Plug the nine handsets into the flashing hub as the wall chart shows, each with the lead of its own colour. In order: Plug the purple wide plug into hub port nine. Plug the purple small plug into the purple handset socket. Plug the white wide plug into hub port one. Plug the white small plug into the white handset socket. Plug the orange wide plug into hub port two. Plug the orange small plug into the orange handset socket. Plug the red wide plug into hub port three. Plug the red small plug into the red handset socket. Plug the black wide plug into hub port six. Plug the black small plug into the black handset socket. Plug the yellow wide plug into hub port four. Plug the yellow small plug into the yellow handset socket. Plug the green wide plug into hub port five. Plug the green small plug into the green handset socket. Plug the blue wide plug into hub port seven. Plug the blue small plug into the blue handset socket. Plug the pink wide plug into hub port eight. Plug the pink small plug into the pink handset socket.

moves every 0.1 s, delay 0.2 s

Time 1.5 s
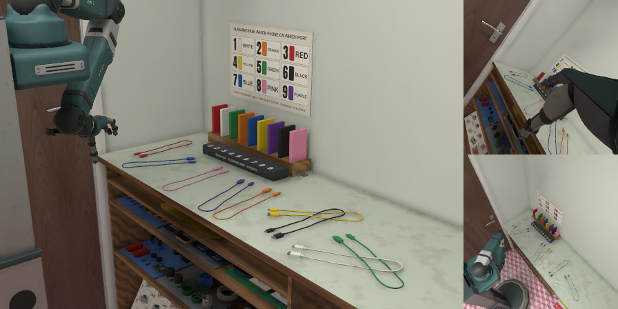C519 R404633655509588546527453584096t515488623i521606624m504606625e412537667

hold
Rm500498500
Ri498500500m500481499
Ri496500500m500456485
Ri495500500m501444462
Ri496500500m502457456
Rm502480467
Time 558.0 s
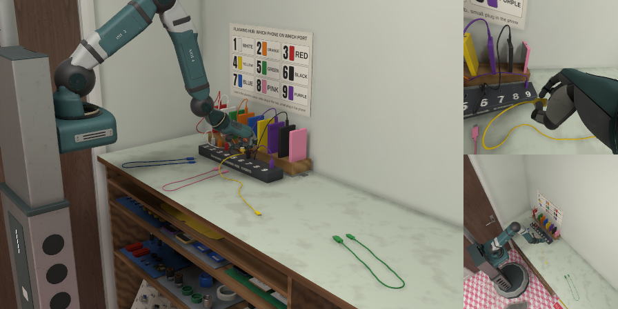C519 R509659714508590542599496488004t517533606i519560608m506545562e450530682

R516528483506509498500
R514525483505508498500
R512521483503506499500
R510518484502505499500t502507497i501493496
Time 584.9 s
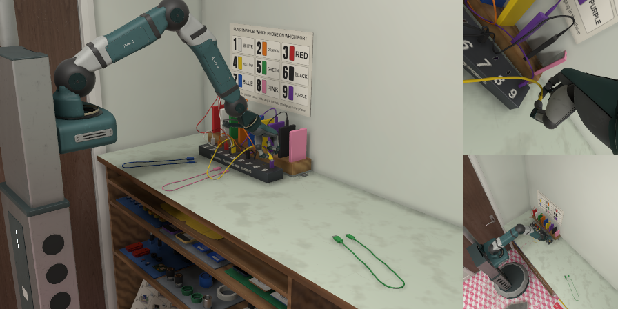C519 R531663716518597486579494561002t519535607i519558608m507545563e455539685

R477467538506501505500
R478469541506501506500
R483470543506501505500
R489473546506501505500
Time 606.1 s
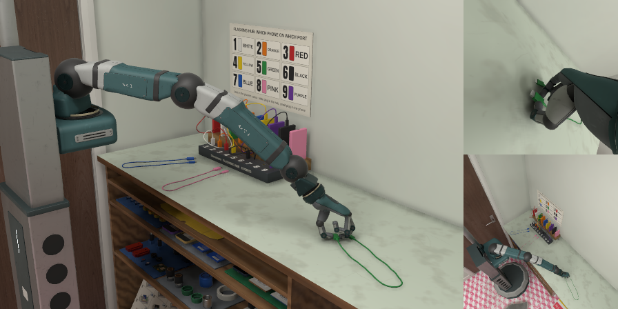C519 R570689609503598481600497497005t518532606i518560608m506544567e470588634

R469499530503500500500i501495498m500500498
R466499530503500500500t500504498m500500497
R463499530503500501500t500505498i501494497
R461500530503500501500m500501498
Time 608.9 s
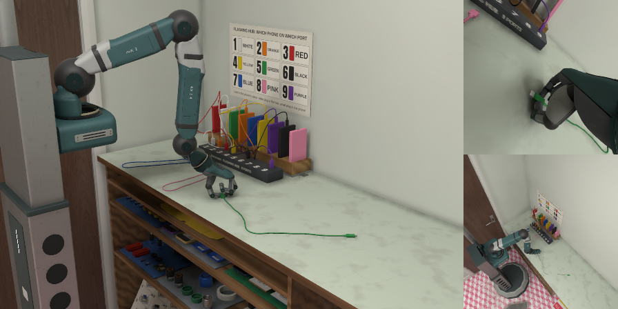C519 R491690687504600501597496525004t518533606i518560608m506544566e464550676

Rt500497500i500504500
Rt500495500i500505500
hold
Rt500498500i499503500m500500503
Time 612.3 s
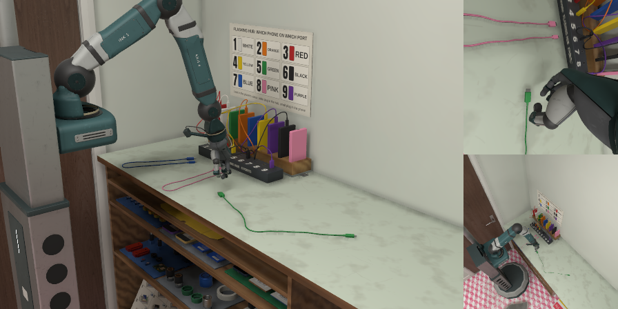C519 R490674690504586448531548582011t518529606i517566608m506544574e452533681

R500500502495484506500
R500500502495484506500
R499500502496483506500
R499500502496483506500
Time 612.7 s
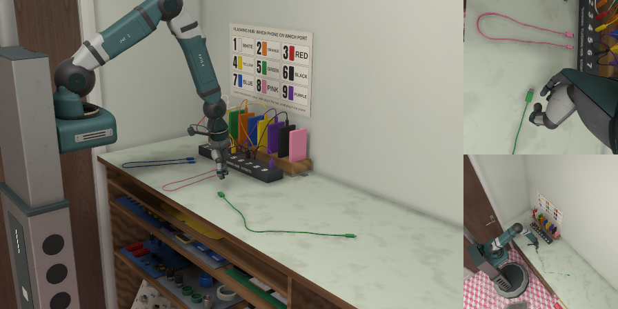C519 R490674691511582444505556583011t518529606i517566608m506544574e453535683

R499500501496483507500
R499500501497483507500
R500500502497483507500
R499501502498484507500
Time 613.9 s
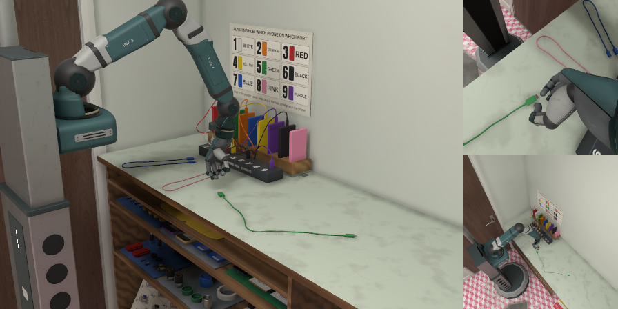C519 R490675693527582450435554554011t518529606i517566608m506544574e455541687

R499500502501484509500
R500500502501484509500
R499500502502484509500
R499500501502484509500
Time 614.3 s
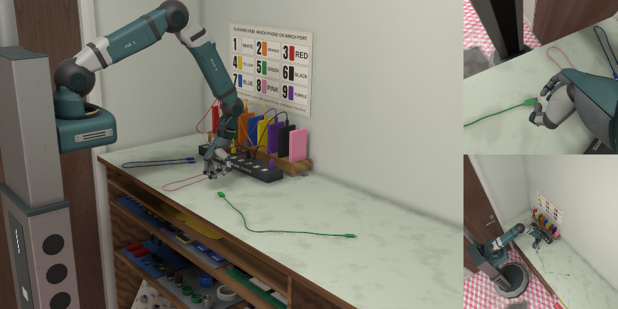C519 R490675694528586458416543534011t518529606i517566608m506544574e456545689

R499500501503485510500
R499500501503485510500
R499500502503485510500
R500500502504485510500
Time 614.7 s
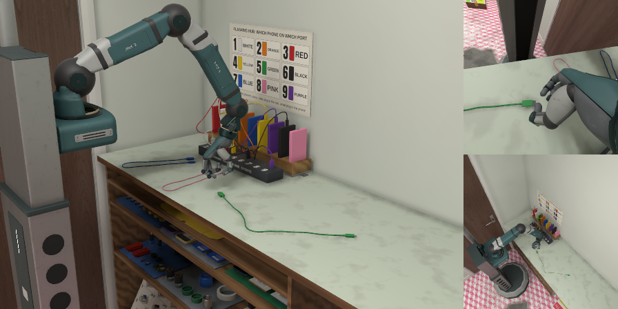C519 R489675695525591466406531516011t518529606i517566608m506544574e458547689

R499500502504486510500
R499500501504486511500
R500500501505486511500
R500501501505487511500
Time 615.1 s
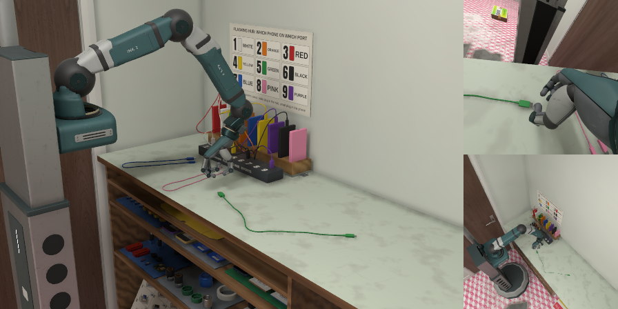C519 R488675696515596478401514493011t518529606i517566608m506544574e459552690

R499503501505487510500
R499510501505490509500
R500514501503493506500
R500511501502497503500
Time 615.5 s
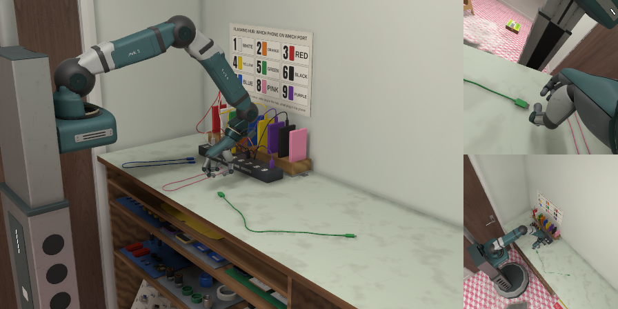C519 R488676696505599486403501476011t518529606i517566608m506544574e461556690

hold
hold
R500500500500500500500
hold
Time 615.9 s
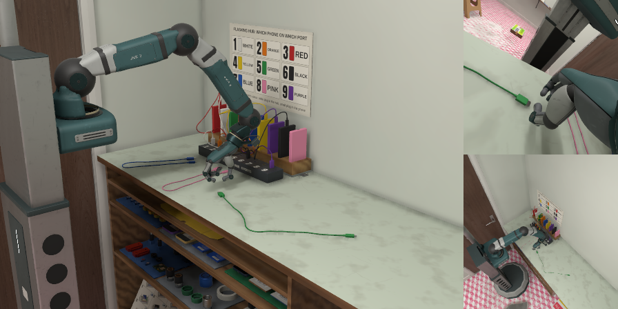C519 R488680697499599489405496470011t518529606i517566608m506544574e462561691

R500501499
R501507492500502500500
R503515484500504500500
R504518483500505500500
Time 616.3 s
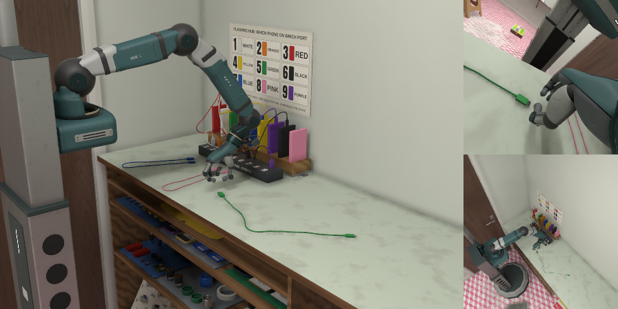C519 R488680697499599490405496470011t518529606i517566608m506544574e462561691

R503516487500504500500
R501512493
R501510497
R500509499
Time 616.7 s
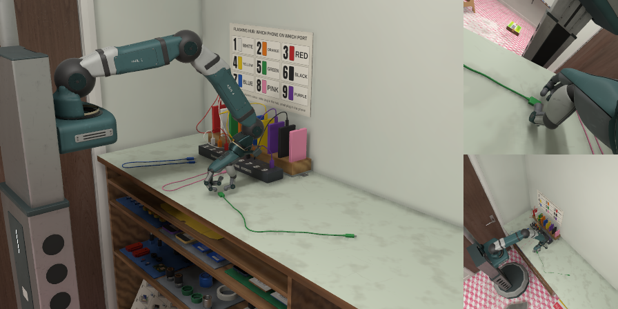C519 R489687690498599489403496476011t518529606i517566608m506544574e466567686

R500507500
R500504501500500499500
hold
hold
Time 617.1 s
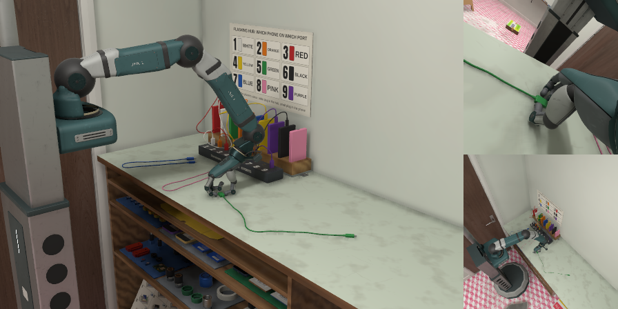C519 R490690690499599490403496476010t518529605i517566608m506544574e466569686

Rt500503501i501495500
hold
hold
Rt499503501i500495500
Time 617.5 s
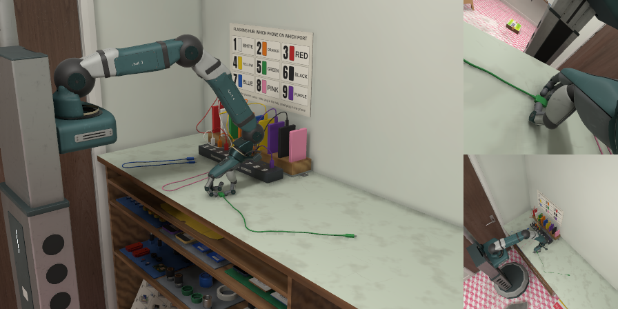C519 R490690690500599490403497476008t518530606i518563608m506544574e466569686

Ri500495500
Rt500498501i500499500
Rt500500499i501498498m500500499
Rt500502499m500500497
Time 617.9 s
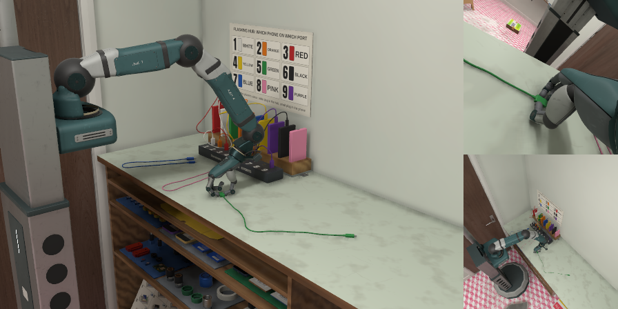C519 R490690690500599490403497477005t518532606i518560608m506544574e466569686

R499501500t500503500i500497499
R499499500m500500497
R499497500m500500497
R500496500
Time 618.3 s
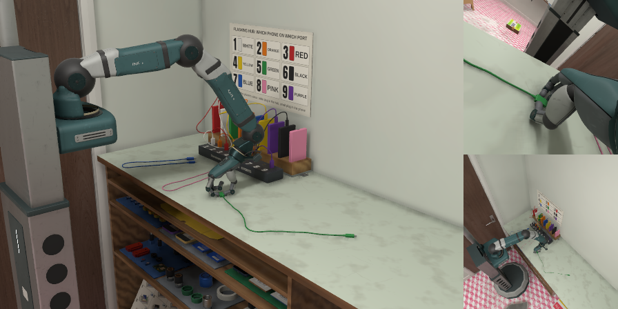C519 R489690690499599490403497476004t518532606i518560608m507544572e466569686

R500496500t500502499m500500497
hold
Ri501496498m500500497
hold
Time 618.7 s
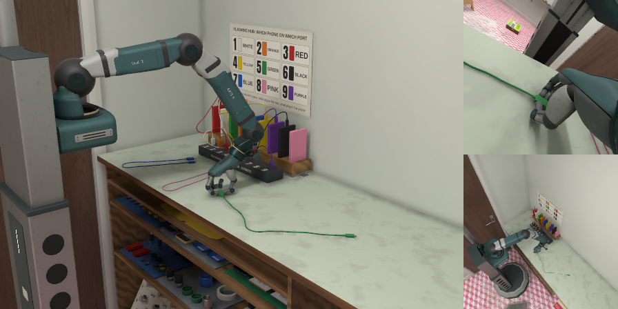C519 R489689690499599490403497476004t518533606i518560608m507544568e466568686

hold
R494492509500497500500t500504498i501494497m500501499
R487484519500494500500t500508496i502491495m500501498
R481481527499493498500i502490495
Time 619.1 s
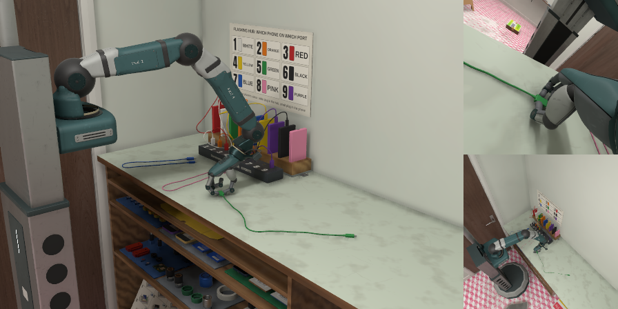C519 R489689690499599490403497476004t518533606i518560608m507544566e466568686

R478483530498494497500t500509495i502489494m500500498
R475487534497495494500t500509496
R473490537497496492500
R471491538498496490500
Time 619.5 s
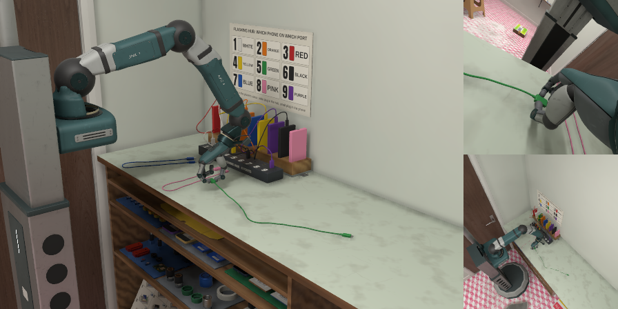C519 R479681704506599487406501466004t518533606i519560608m507545564e457557698

R471492538499497490500
R473493537500498490500
R474494537500499489500
R474495536501502488500
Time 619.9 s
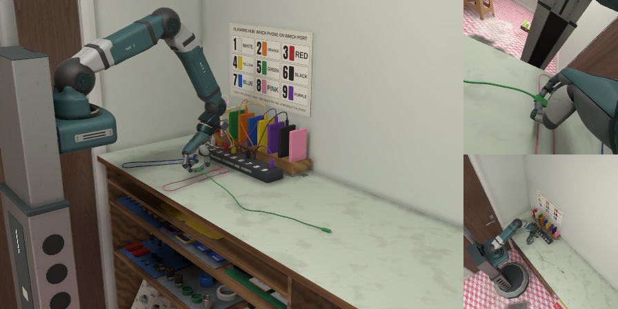C519 R467677721522596485409515461004t518533606i519560608m507544563e444549710

R474495535503504487500
R475496535504506487500
R477497535505508487500
R479499533506510488500
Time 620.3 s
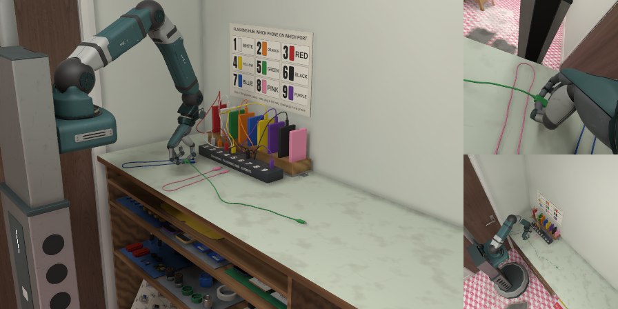C519 R455675738540591487412534467004t518533606i519560608m507544563e431544719

R482498532508511489500
R488498529508512490500
R494498525508514492500
R499499522508515493500
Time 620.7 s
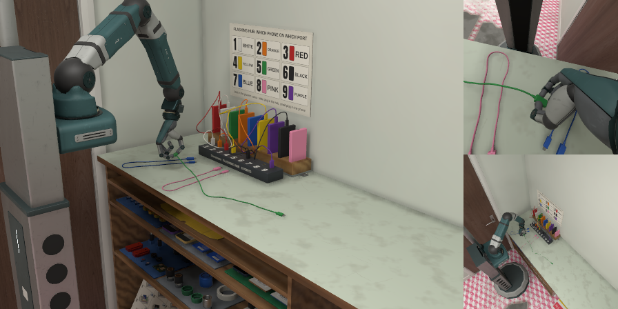C519 R447674752552584488415551486004t518533606i519560608m507544563e421542723

R501499520508515494500
R503499518508515495500
R504499515508515495500
R506499511508515496500
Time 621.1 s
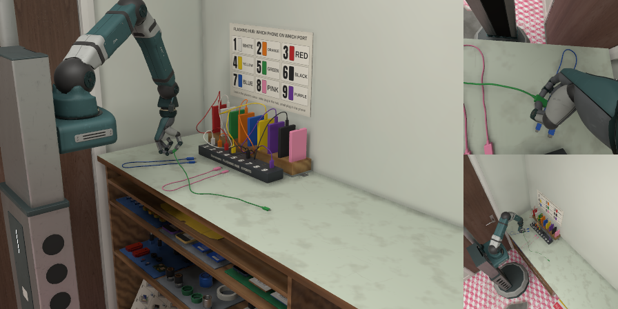C519 R446673760557581485419558508004t518533606i519560608m507544563e419542724

R509498507507516497500
R511498502507516497500
R513499499508516497500
R514499496507517498500
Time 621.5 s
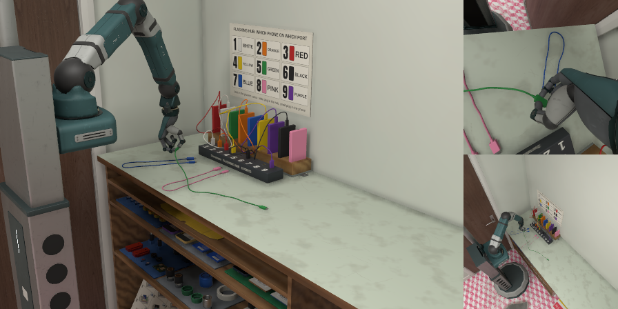C519 R449673765557580480427560533004t518533606i519560608m507544563e420541724

R516499494507517498500
R516499492507516498500
R516499491507516498500
R517499490507517499500
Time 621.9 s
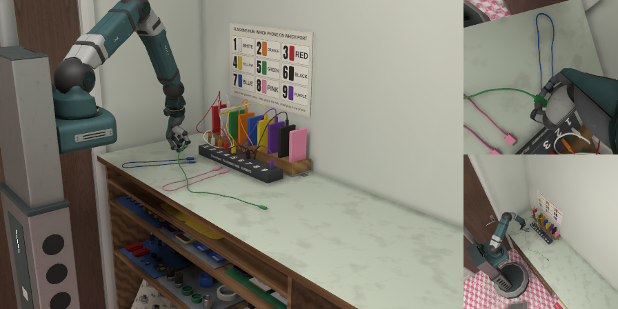C519 R456673762554580474441558556004t518533606i519560608m507544563e423539721

R517499488507517499500
R517499486507516499500
R518499484507516499500
R518499481507516499500
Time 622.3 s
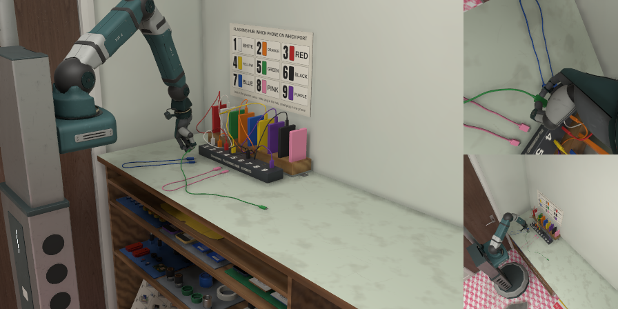C519 R463672758549582470458552574004t518533606i519560608m507544563e427538717

R519499479506516499500
R519500478506517499500
R518500477507517499500
R518500477507516499500
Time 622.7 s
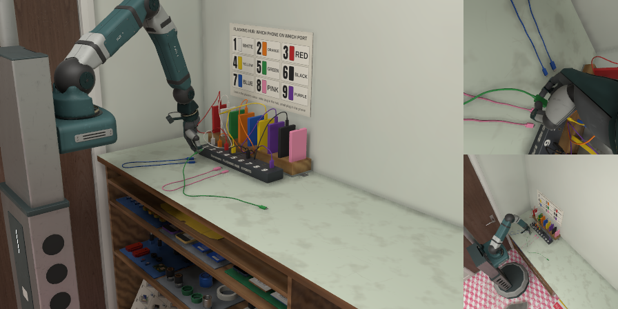C519 R471672749541585466482544588004t518533606i519560608m507544563e433535711

R519500477507516499500
R519500477507516499500
R519499477507517499500
R520499477507517499500
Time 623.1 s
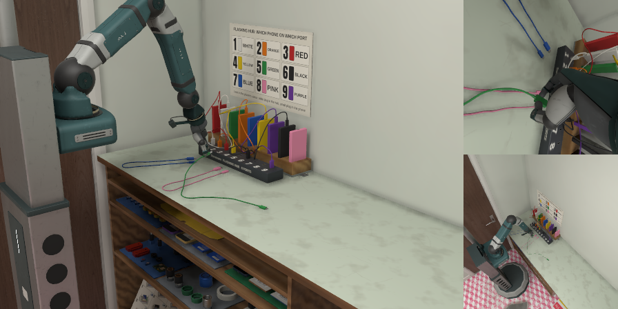C519 R478672740535587466502535594004t518533606i519560608m507544563e436534707

R522500477507516498500
R524501477507516498500
R526500477507516499500
R529500477507516499500
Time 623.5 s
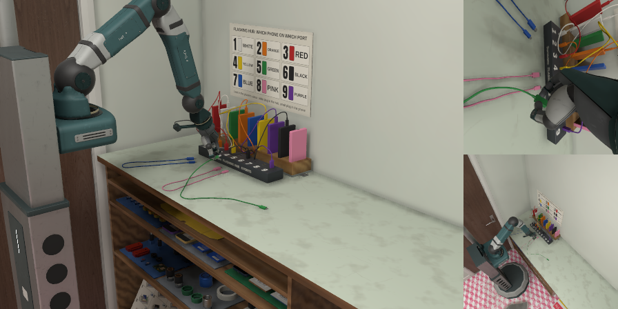C519 R486672731528591468526525593004t518533606i519560608m507544563e441534701

R532501477507516498500
R534501477507516498500
R535501478507516498500
R536501478507515498500
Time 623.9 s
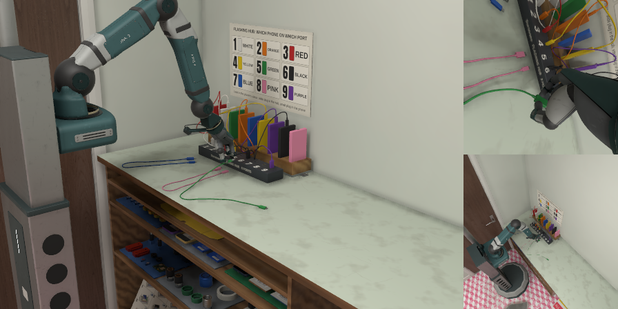C519 R498673722522593471549515586004t518533606i519560608m507544563e447536695

R536501478506514498500
R535501481506513498500
R535501486506512497500
R532502493505509497500
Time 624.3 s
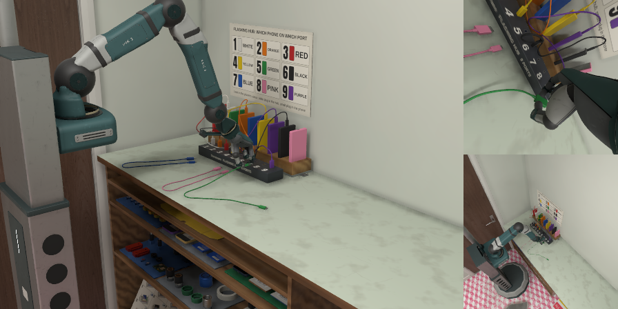C519 R515673713518596477569504572004t518533606i519560608m507544563e455540687

R530503499504506498500
R528503505503504499500
R526504508503503499500
R524503508503503498500
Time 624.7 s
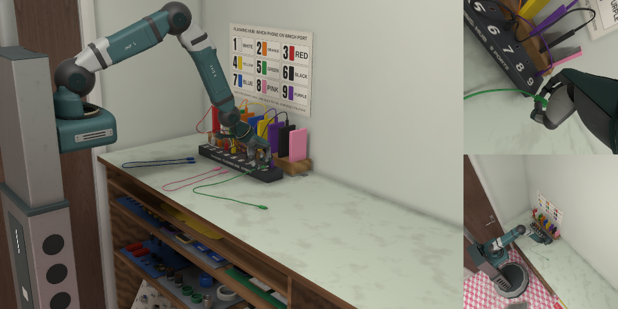C519 R528675712518597481576498565004t518533606i519560608m507544563e459546685

R521503507503502498500
R513502504
hold
R500500500500500500500
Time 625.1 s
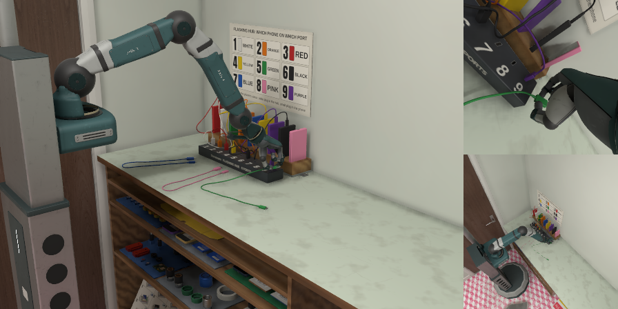C519 R537676715519597484578495562004t518533606i519560608m507544563e461551685

hold
hold
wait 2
R499506500
R499512500t501508496i501491495m500501499
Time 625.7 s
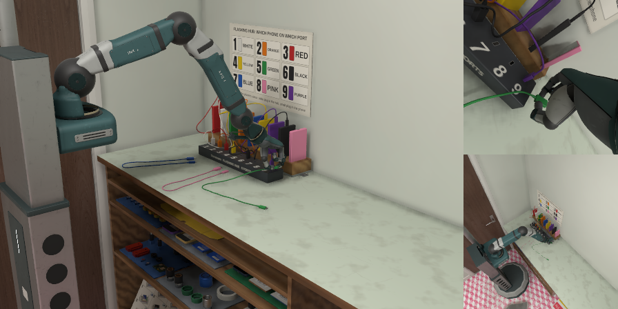C519 R537676715519597484578495562004t518533606i519560608m507544563e461552686

R500513500i501491496
R500512500t501507497
R500511500i502492496
R500511500
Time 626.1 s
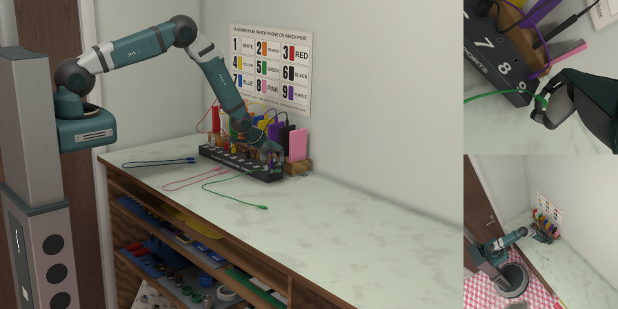C519 R537680715519597484578495562004t518533606i518560608m507545563e462555686

R500510500t501506497
R500509499i501492496
R501504498
R502498497
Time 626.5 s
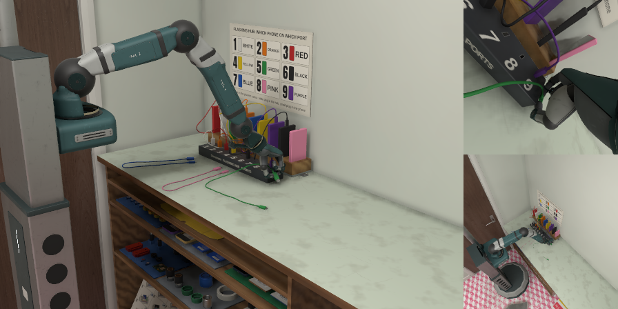C519 R537684716519597484578495562004t518533606i519560608m507545562e464558686

R502488497
R501482498
R501478499500500500500
R500480500
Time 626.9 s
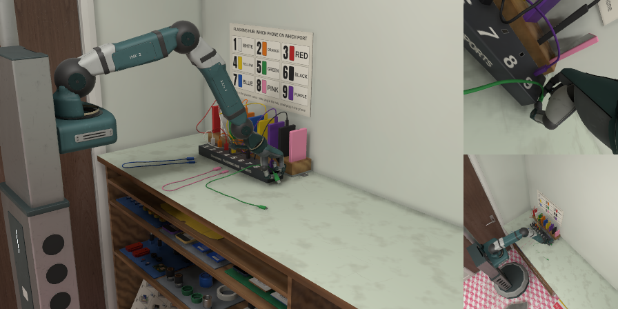C519 R537683715519597484579495562005t519533606i518559608m507545562e463558686

R500487500
hold
hold
hold
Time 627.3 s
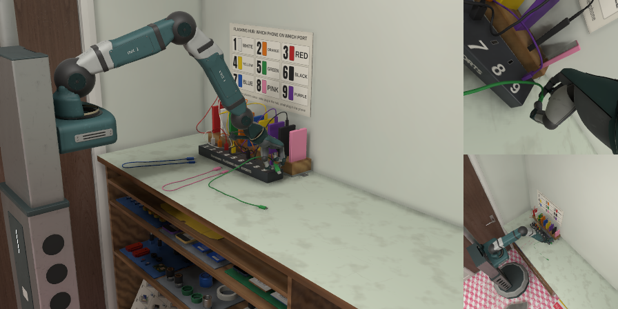C519 R537675715519597484579495562004t519533606i518559608m507545562e461551685

R491489499t500509496i501490495
R481478500501501501500t500510495
R472472505503501501500i502490495
R467473511504501502500
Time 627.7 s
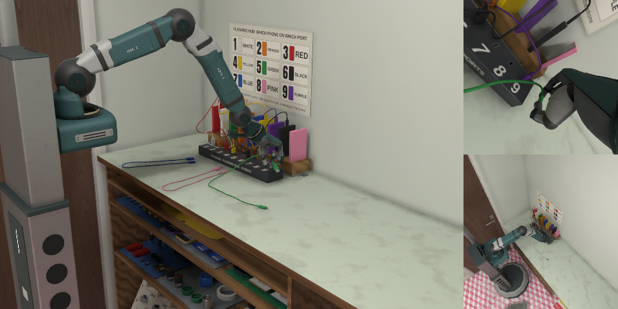C519 R535672714519597484579495562004t519533606i518559608m507545562e461549685

R465479521504500503500
R466487530505499504500
R467493536506499504500
R467495538506499505500
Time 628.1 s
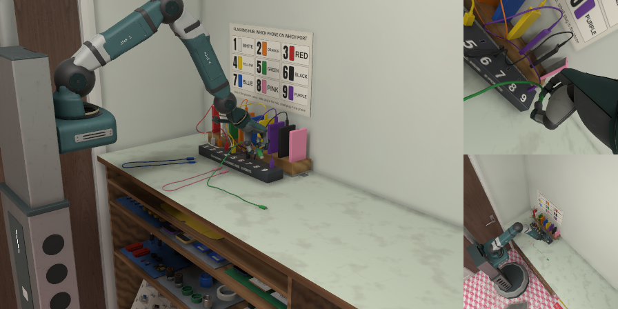C519 R521662721516598490579494561004t518533606i518559608m507545562e453536686

R467495539505499505500
R467495540505498505500
R471496542505499505500
R477497544505499505500
